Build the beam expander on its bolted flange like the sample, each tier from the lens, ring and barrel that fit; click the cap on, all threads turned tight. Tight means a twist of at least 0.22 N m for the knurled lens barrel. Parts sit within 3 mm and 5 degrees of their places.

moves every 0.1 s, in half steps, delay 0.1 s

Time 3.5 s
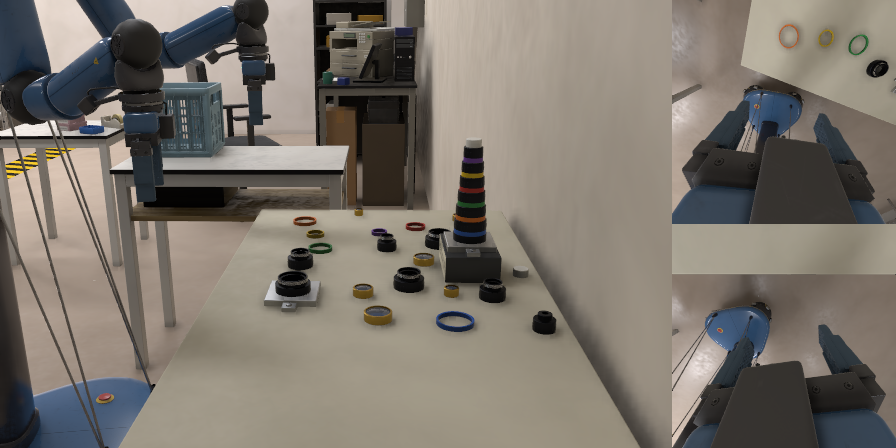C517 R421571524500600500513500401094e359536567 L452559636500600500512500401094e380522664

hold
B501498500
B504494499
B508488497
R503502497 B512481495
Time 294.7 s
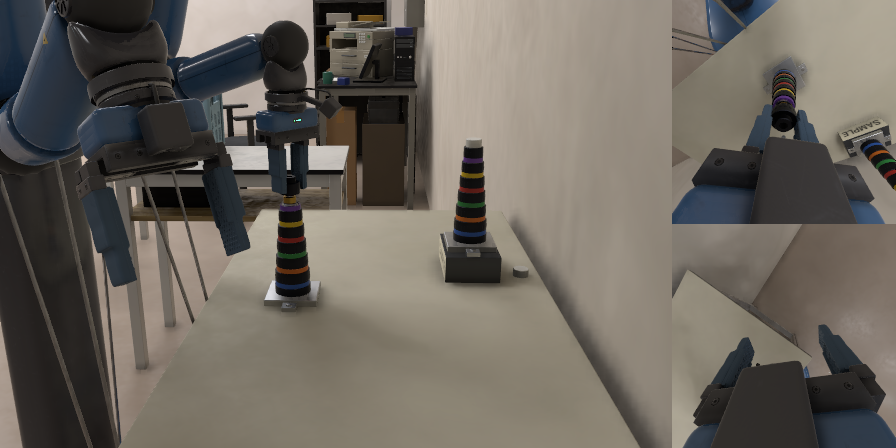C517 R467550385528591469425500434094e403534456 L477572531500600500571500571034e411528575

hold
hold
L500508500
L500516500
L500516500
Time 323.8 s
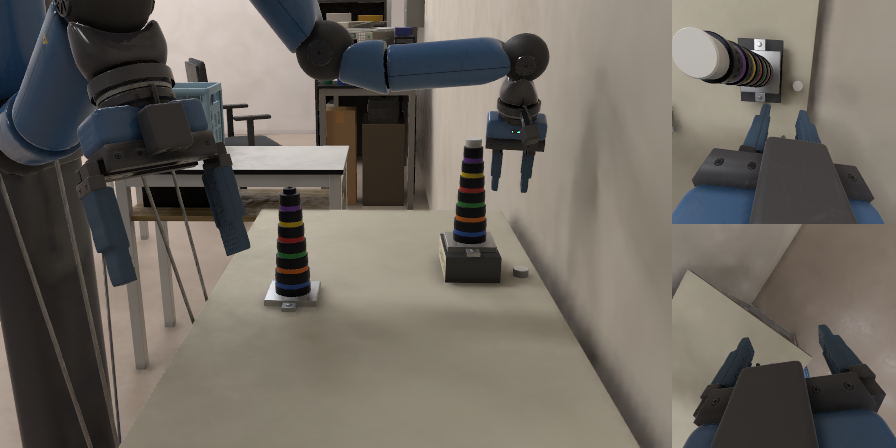C517 R467550385528591469425500434094e403534456 L576576547502596526599502487038e496514546

L537504526502492494500
L525502517
L513500507
L503500503
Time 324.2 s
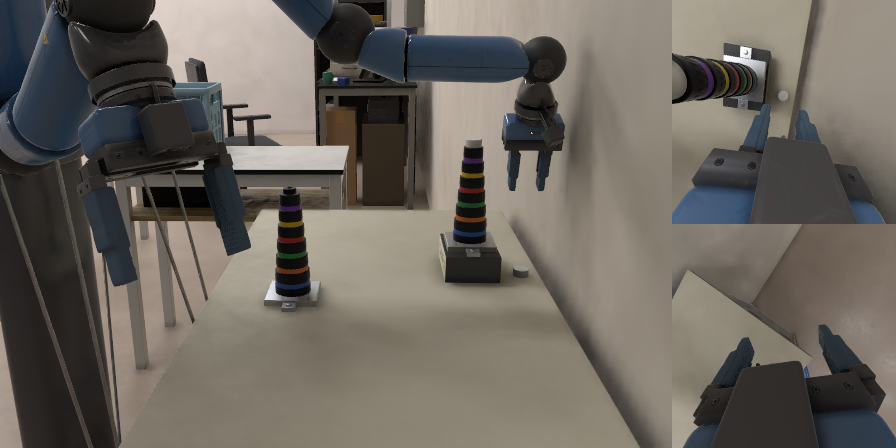C517 R467550385528591469425500434094e403534456 L582577552503596527600500491038e502509547

hold
hold
R500500500
R500506500e500508500 L500506500e502506499
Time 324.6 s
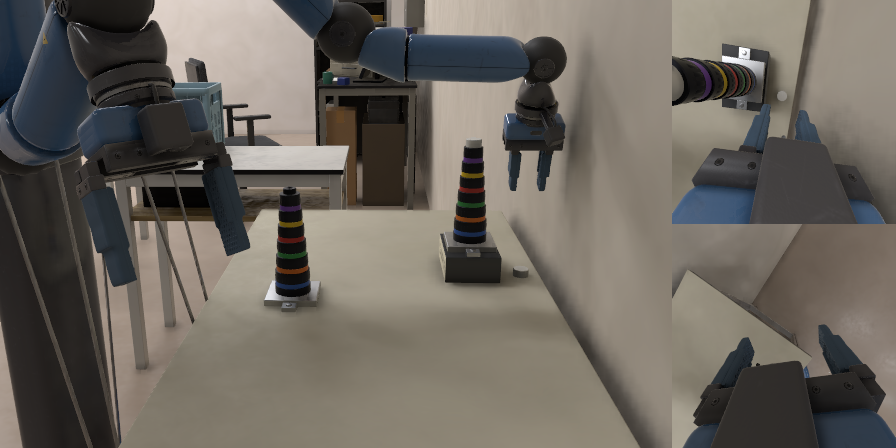C517 R467550385528591469425500434094e403534456 L582577552503596527600500491038e502510547

R500520500e500520500 L500520500e502518499
R500534500e500534500 L500532500e502532499
R500544500e498540501 L500544500e502538499
R500548500e497540503 L500550500e502538499
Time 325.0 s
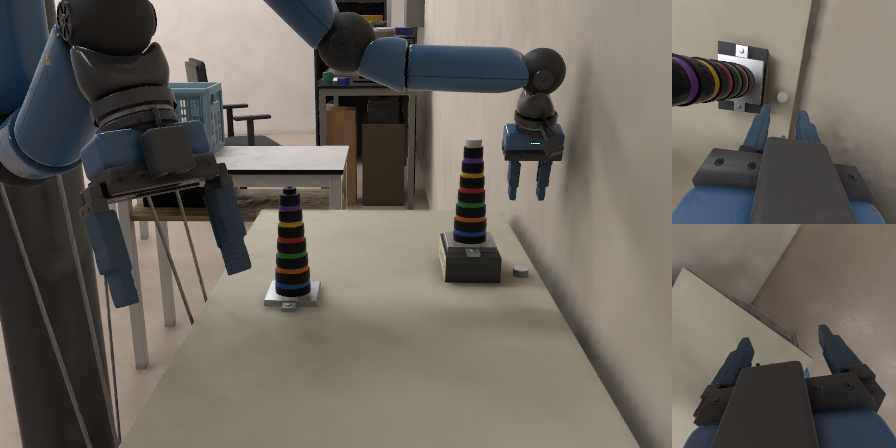C517 R467558385528591469425500434094e403541456 L582585552503596527600500491038e502516547

R500544500e498540501 L500544500e502538499
R500542500e499540502 L500540500e501538498
R498536499e500540500 L498536499e500540500
R498534501e500540500 L498536499e500540500
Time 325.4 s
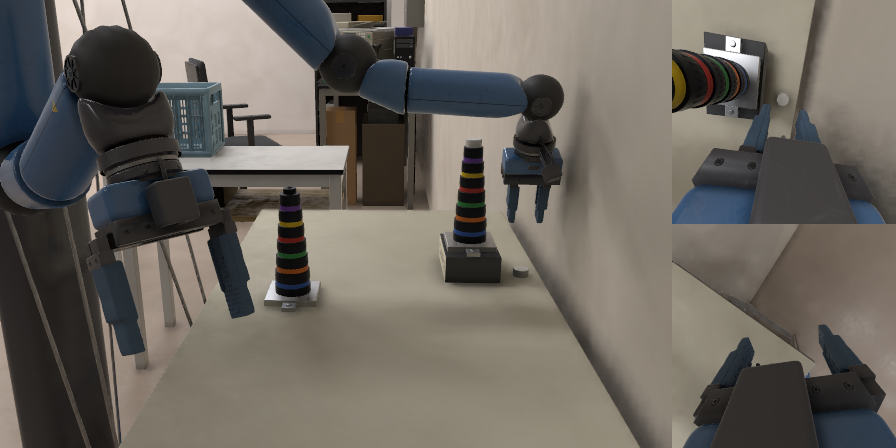C517 R467567385528591469425500434094e403550457 L582594552503596527600500491038e502524547

R500538500e500540500 L500540500e502538501
R500540500e500540500 L500538500e502538501
R500538500e500540500 L500536500e500538500
R500536500e500540500 L500538500e500538500
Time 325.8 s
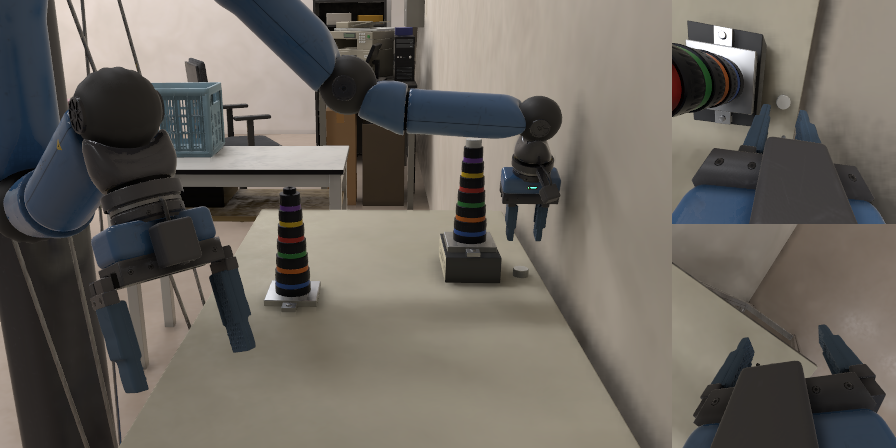C517 R467576385528591469425500434094e403558457 L582603552503596527600500491038e502533547

R500536500e501540498 L500538500e500538500
R500530500e503540497 L499530502e500540500
R500518500e505532495 L498518501e498534499
Re503516497 L498506499e498516499
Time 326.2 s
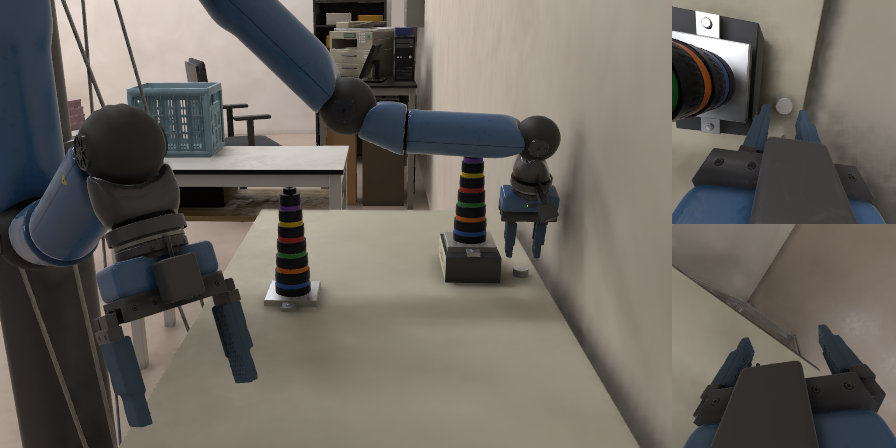C517 R467583385528591469425500434094e403566456 L582610552503596527600500491038e502541547

hold
hold
hold
hold
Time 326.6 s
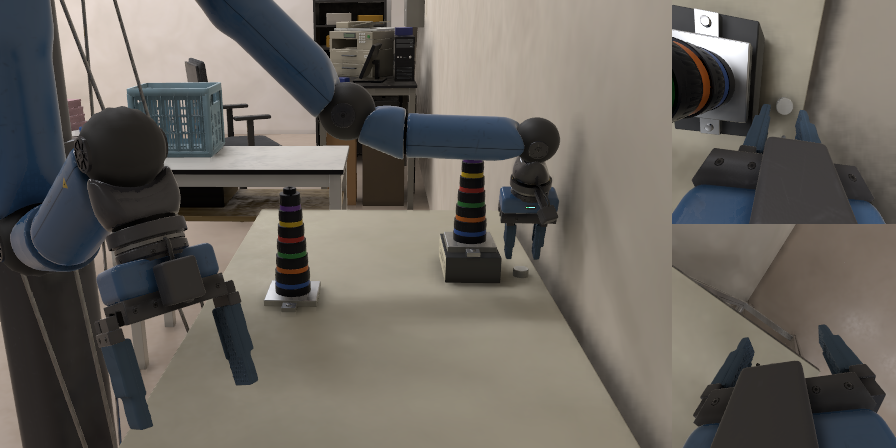C517 R467583385528591469425500434094e404567456 L582610552503596527600500491038e502542547

hold
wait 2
L501514504
L504528509
L504534509
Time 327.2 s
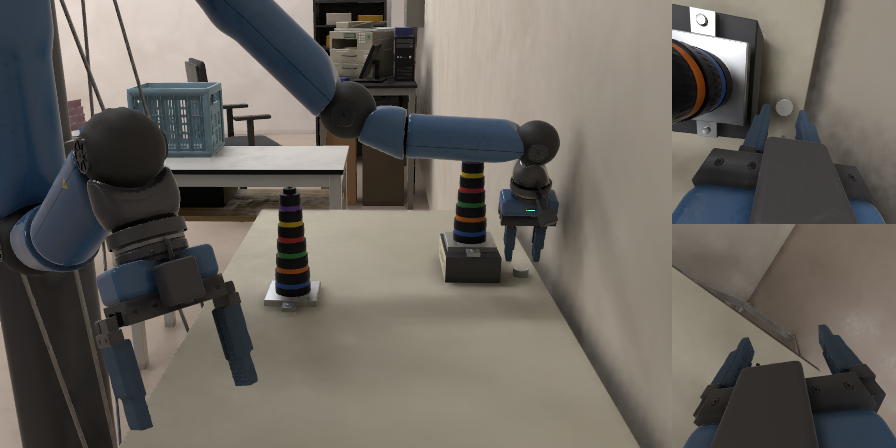C517 R467583385528591469425500434094e403567456 L582613553503596527600500491038e503541547

L502532509
L500524506
L501514504
L499506502
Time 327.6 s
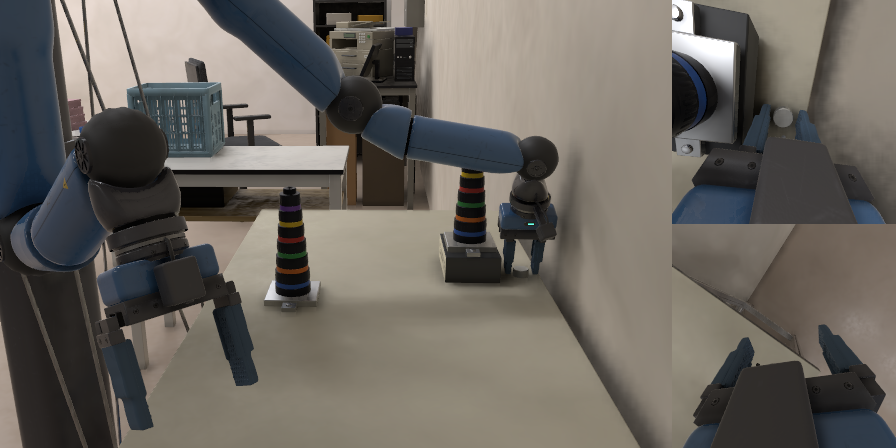C517 R467583385528591469425500434094e403567456 L582618554503596527600500491038e505539548

hold
L500500500500500500481
L500500500
hold
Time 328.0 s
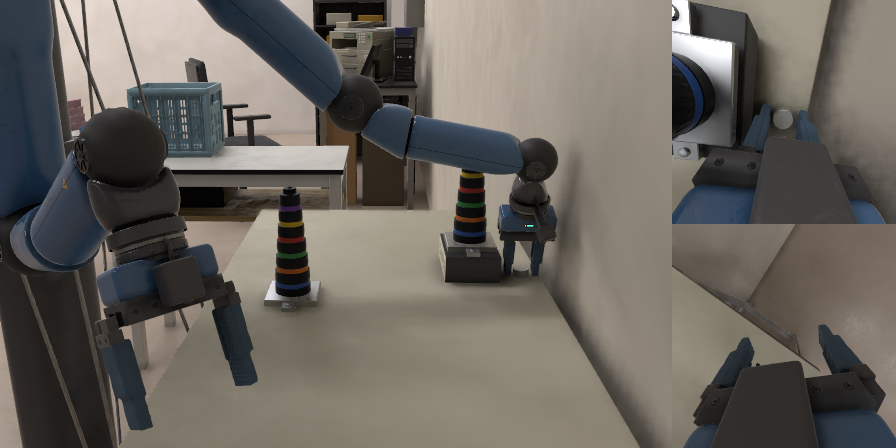C517 R467583385528591469425500434094e403567456 L583619554503596527600500491038e505539548

hold
hold
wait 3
R500496500 L500496500
R500486500e500486500 L500486500500500500490e502484499
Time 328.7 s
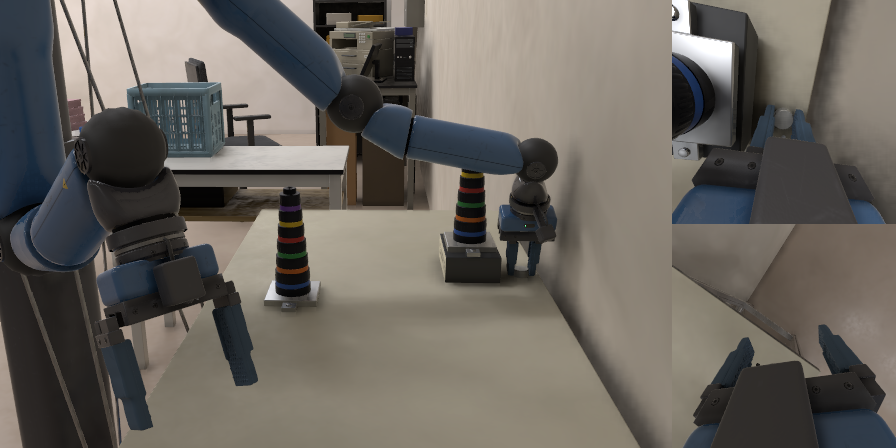C517 R467583385528591469425500434094e404567456 L582619554503596527600500491027e505539548

R498472501e499470502 L500472500e502468499
R498460501e500460500 L500456500e500460500
R498450499e503458497 L498448499e496462499
R500446500e505458495 L498448499e496462499
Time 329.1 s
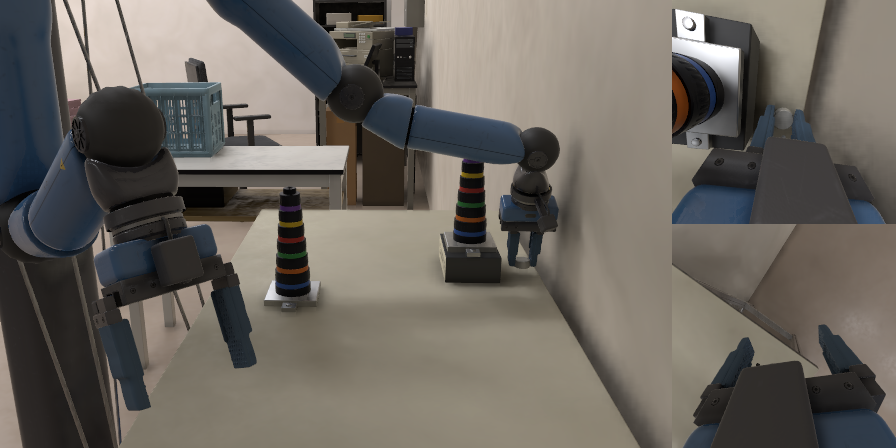C517 R467575385528591469425500434094e404559456 L583611554503596527600500491027e504531548

R500456500e501460498 L498456499e500460500
R500462500e499460502 L500462500e502458501
R500460500e500460500 L500460500e502458501
R500458500e500460500 L499458502e500458500
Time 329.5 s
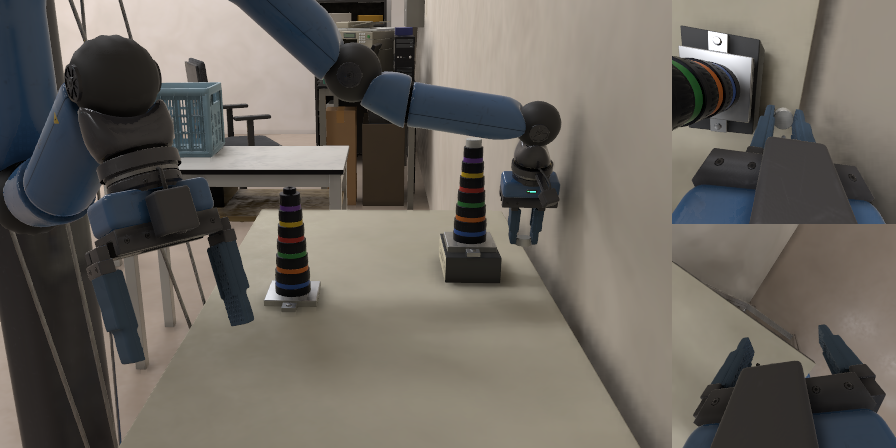C517 R467565385528591469425500434094e404550455 L583601554503596527600500491027e504522548

R500458500e500458500 L498458501e500458500
R500458500e500458500 L498458499e500458500
R500462500e497458503 L500462500e504454499
R500476500e494462507 L500474500e509454498
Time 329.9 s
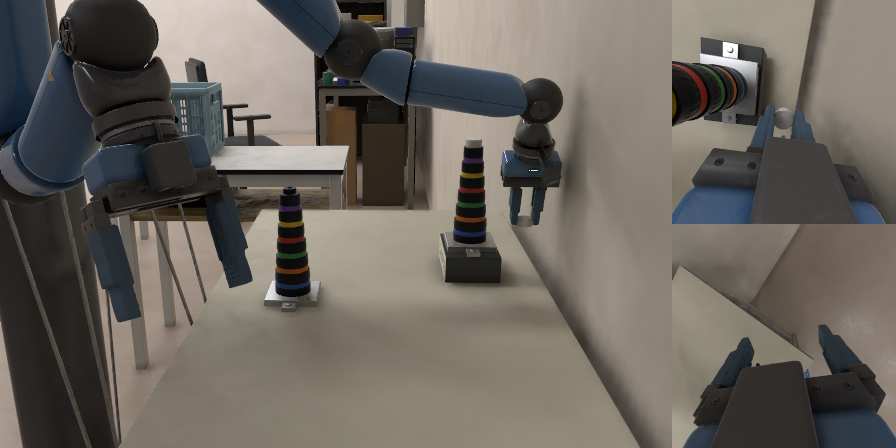C517 R467556385528591468425500434094e404540456 L582592554503596527600500491027e504512548

R499490502
hold
R500498500
hold
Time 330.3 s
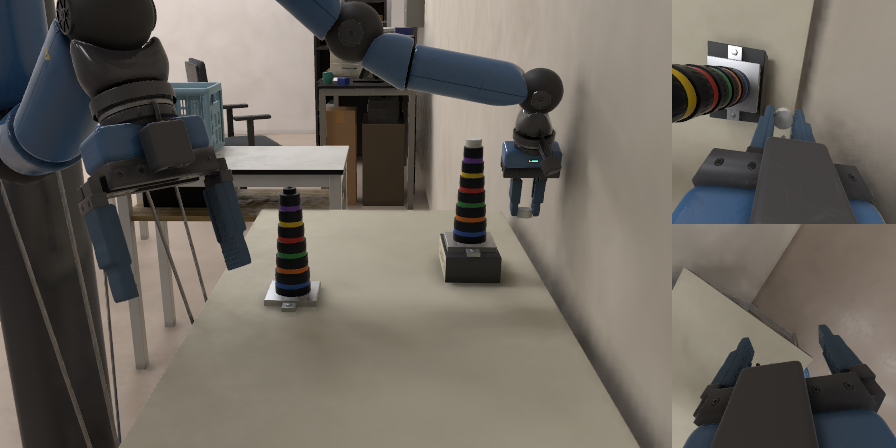C517 R467554385528591469425500434094e403538456 L582590554503596527600500491027e505510548

hold
L493494488500502500500
L485490471500504500500
L472486457500506500500
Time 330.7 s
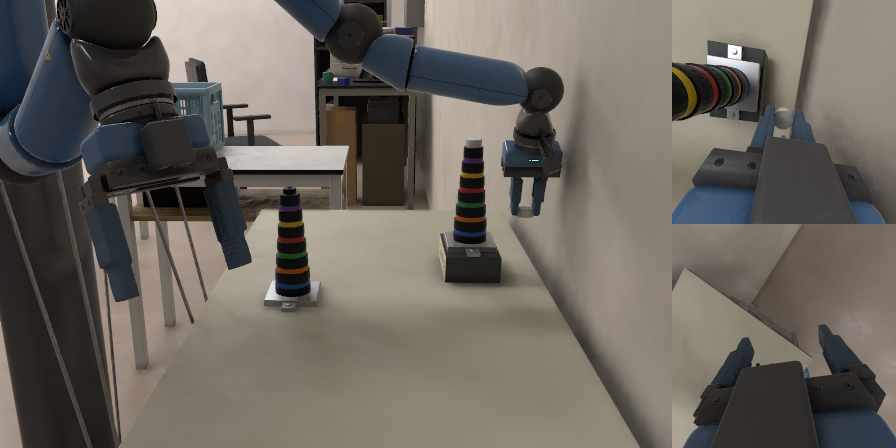C517 R467554385528591469425500434094e403538456 L582589552503596527599500489027e502512547

L459480450500510500500
L441478449502514501500
L423476455501518502500
L410478466499522502500
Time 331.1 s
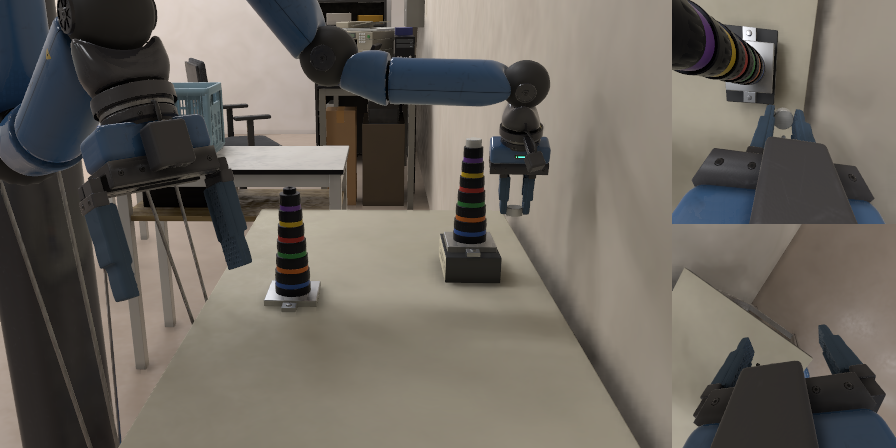C517 R467554385528591469425500434094e403538456 L571585541506596527598499481027e487523544

L405480477499524502500
L402480487499524502500
L401482491500524500500
L401482493500524500500
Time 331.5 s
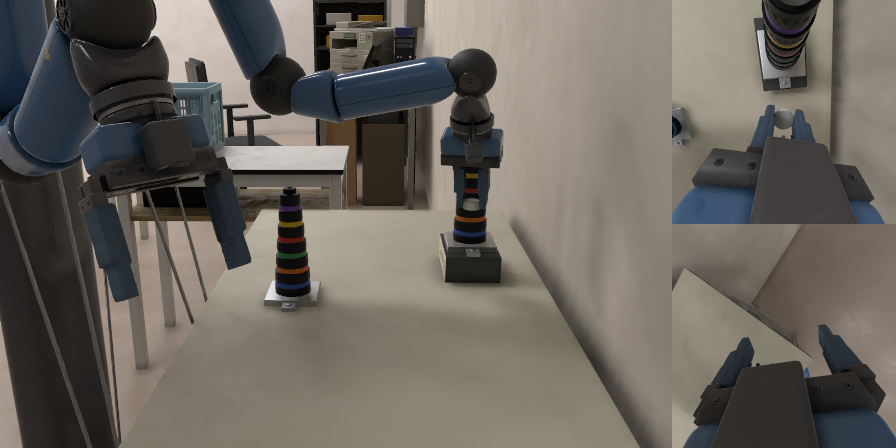C517 R467554385528591469425500434094e403538456 L550580537511596525593499463027e465534548

L401482491501526502500
L401482491501526502500
L403480491499524502500
L403480491499524502500
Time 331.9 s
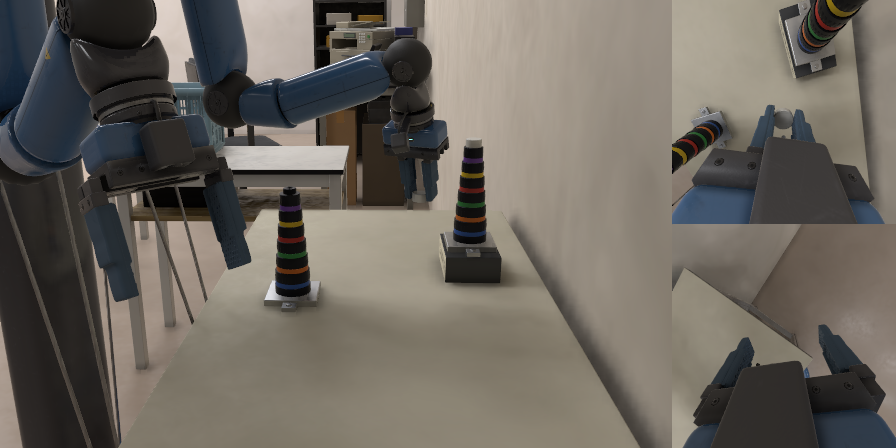C517 R467554385528591469425500434094e403538456 L528576535515596523584500446027e445537554

L402480489500524500500
L402480489500526500500
L402480489499526502500
L402482489501524502500
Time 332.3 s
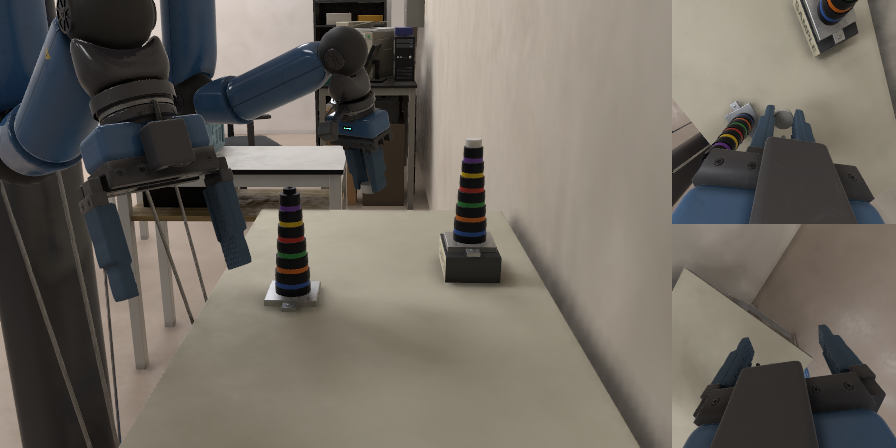C517 R467554385528591469425500434094e403538456 L506571533520596519572499430027e428536564

L405486492501524502500
L412492496499520502500
L424498499498516501500
L442500501500510500500
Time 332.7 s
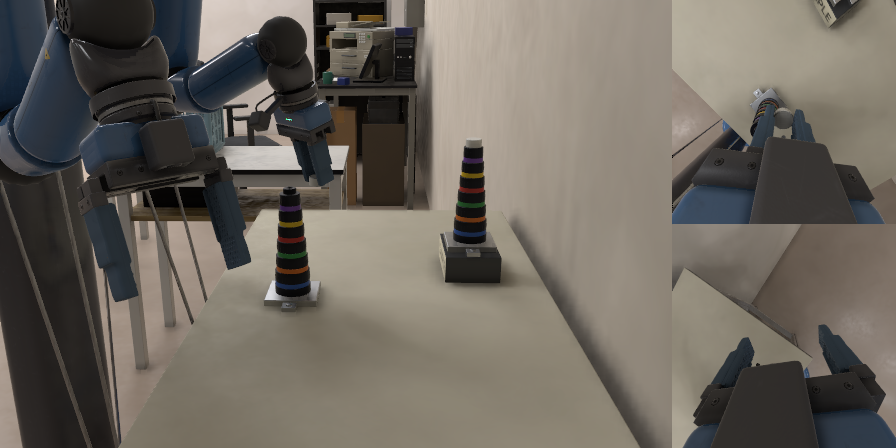C517 R467554385528591469425500434094e403538456 L486568532522596516559500420027e418532579

L460502502500504500500
L481502501
L494500498
hold
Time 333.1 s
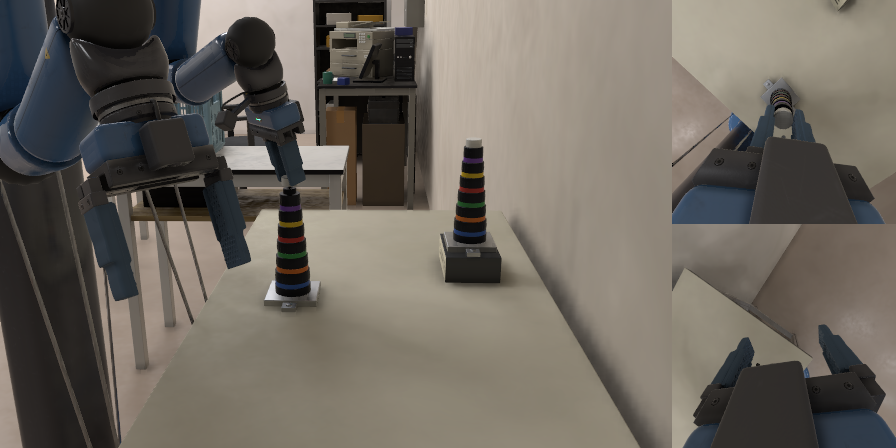C517 R467553385528591469425500434094e403538456 L478568532523596515557500418027e418530585

hold
hold
hold
hold
L499506502
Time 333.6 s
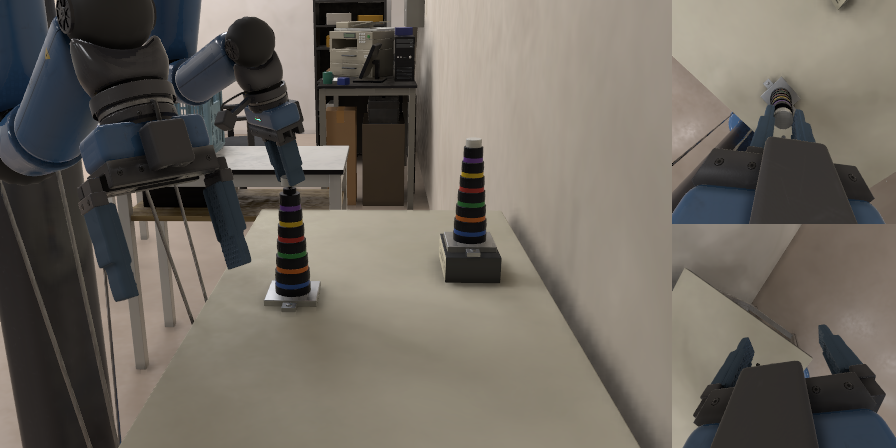C517 R467554385528591469425500434094e403538456 L478568532523596515557500418027e418530585

L499512502
L499512502
L498510499
L498508499
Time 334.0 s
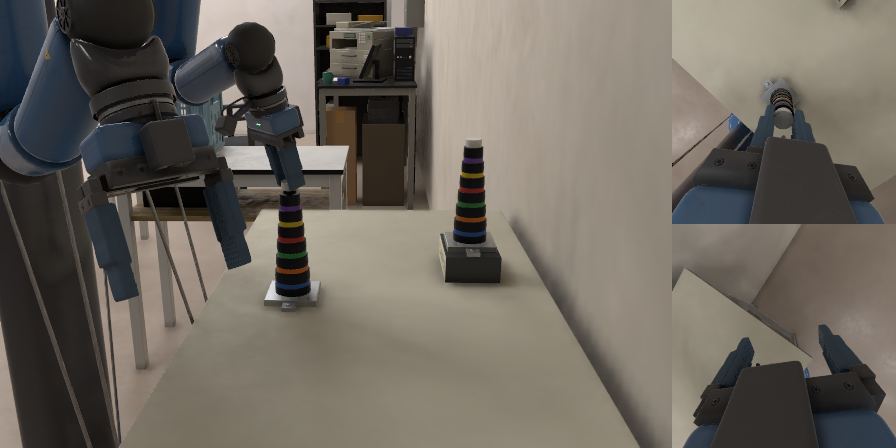C517 R467554385528591469425500434094e403538456 L478571532523596515557500418027e417530585

L500506500
L500504500
hold
hold
L500504500
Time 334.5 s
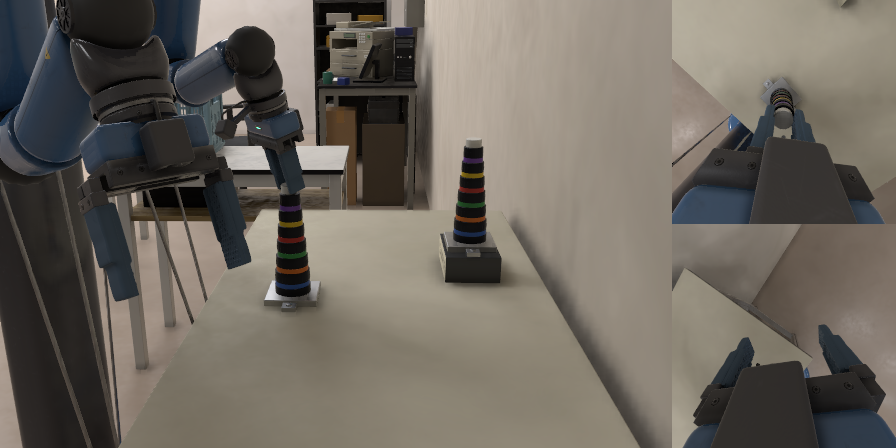C517 R467554385528591469425500434094e403538456 L478572532523596515557500418027e417530586

L500506500
L499508502
L499512502
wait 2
L499506502
L500500500
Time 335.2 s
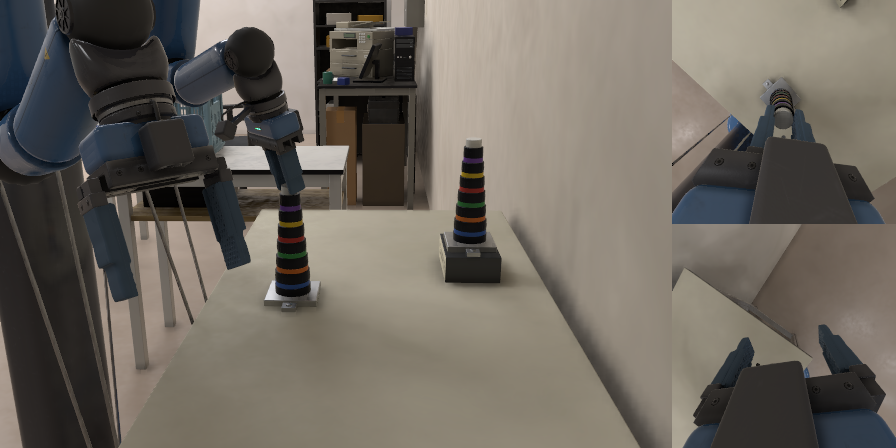C517 R466554385528591469425500434094e403538456 L478572532523596515557500418027e417530586

L500498500
L498494499
hold
hold
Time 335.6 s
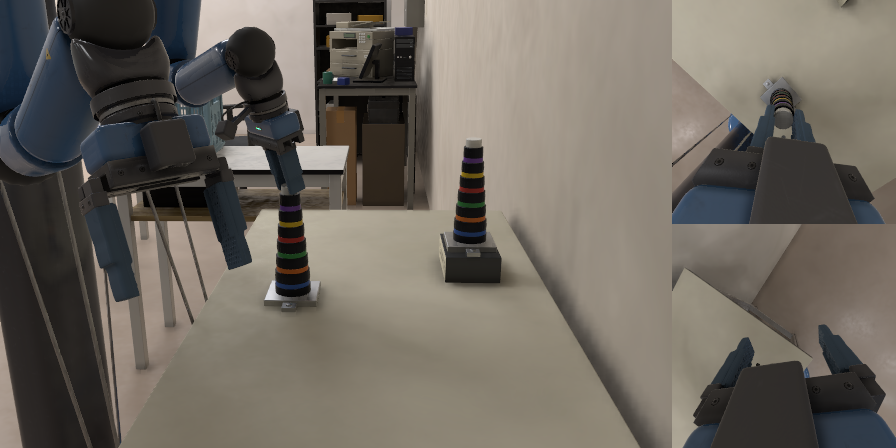C517 R467554385528591469425500434094e403538456 L478572532523596516557500418027e417530586

R498500499
hold
L498494499500500500531
hold
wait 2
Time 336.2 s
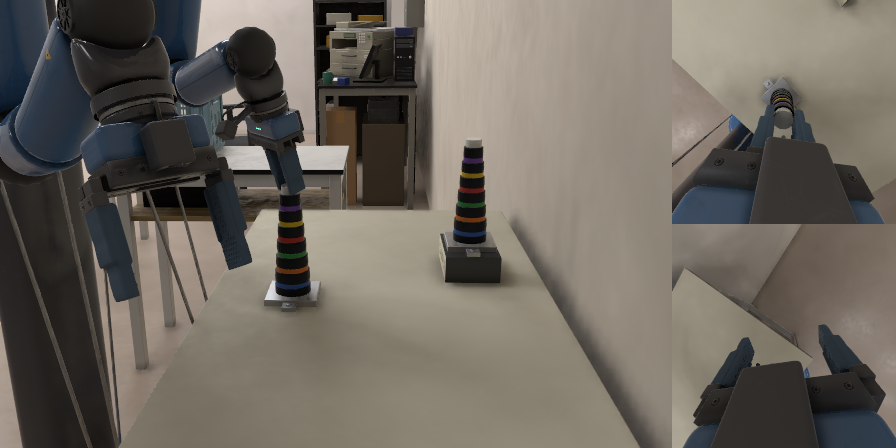C517 R467554385528591469425500434094e403538456 L478571532522596516557500418040e417530585

hold
hold
hold
hold
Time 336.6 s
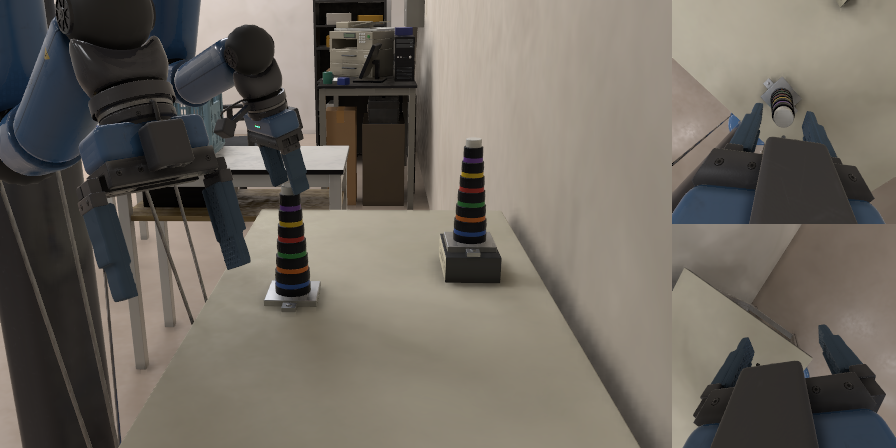C517 R467554385528591469425500434094e403538456 L478571532523596516557500418058e418530586

L496484499
L495466497
L508458502
L527458509
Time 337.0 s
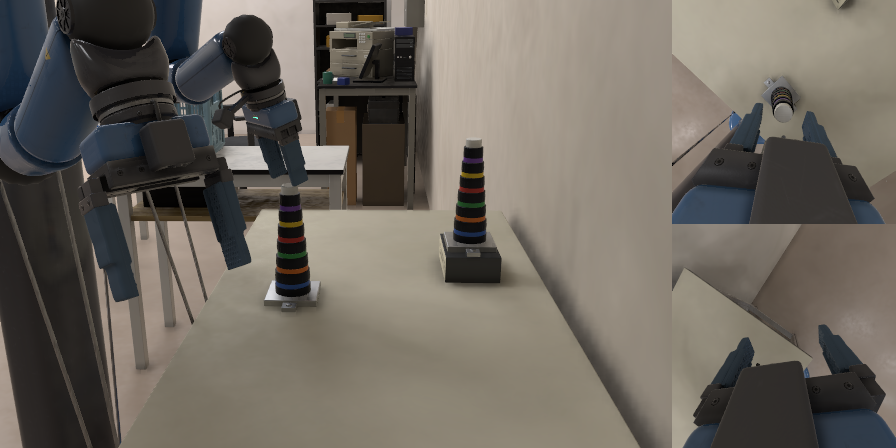C517 R467554385528591469425500434094e403538456 L478565532523596515557500418058e418531584

L543468517
L556482523
L561488526
L561488528
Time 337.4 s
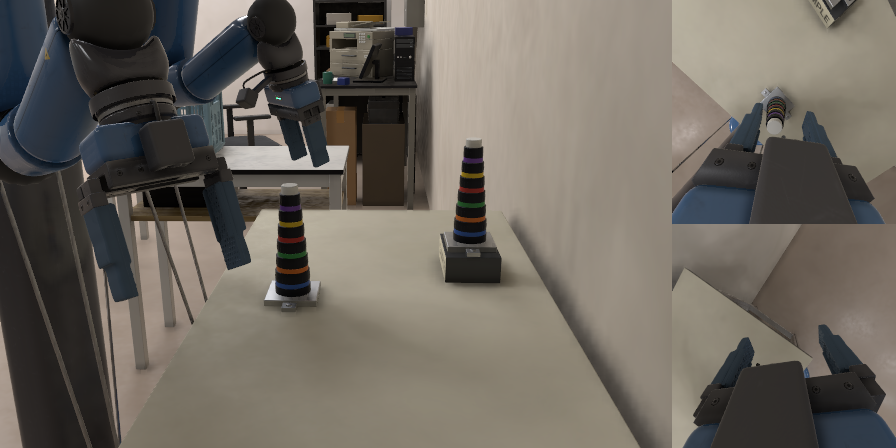C517 R467554385528591469425500434094e403538456 L490560536522596515557500418058e418533573

L559490528
L557490525
L545492518
L530494512
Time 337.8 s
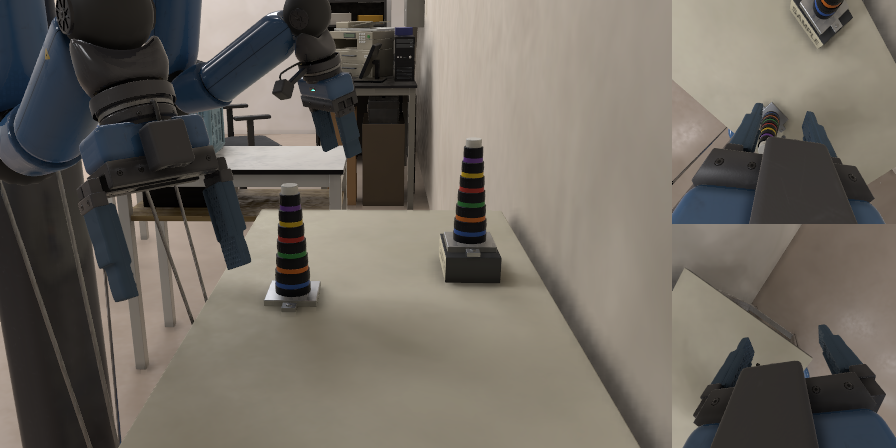C517 R467554385528591469425500434094e403538456 L502558542522596515557500418058e424536564

L514496508
hold
hold
L498500499
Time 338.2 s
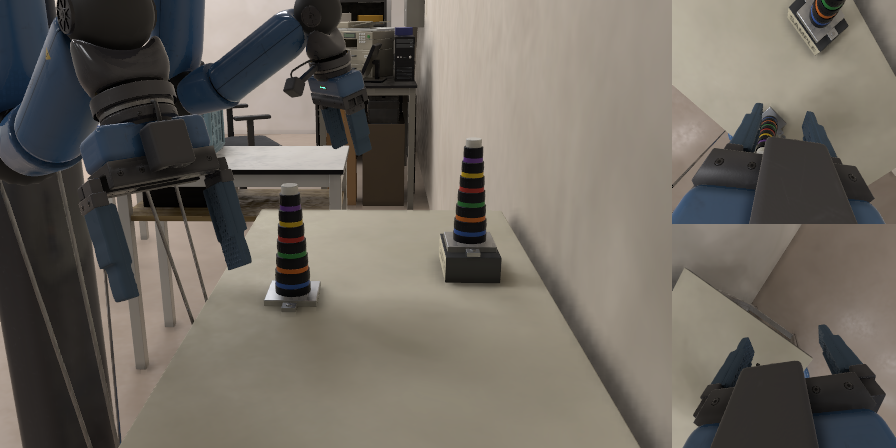C517 R467554385528591469425500434094e403538456 L504557543522596516557500418058e425536563

hold
hold
hold
hold
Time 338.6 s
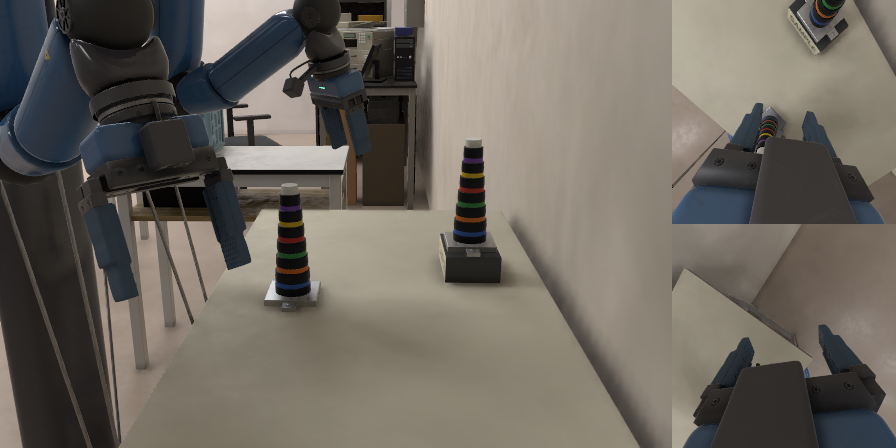C517 R467554385528591469425500434094e403538456 L504557542523596516557500418058e425536563

hold
hold
hold
hold
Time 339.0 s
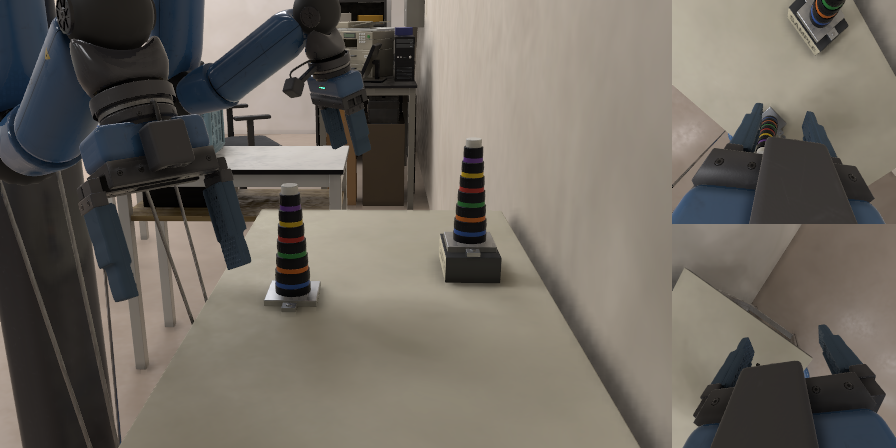C517 R467554385528591469425500434094e403538456 L503557543523596516557500418058e425536563

done
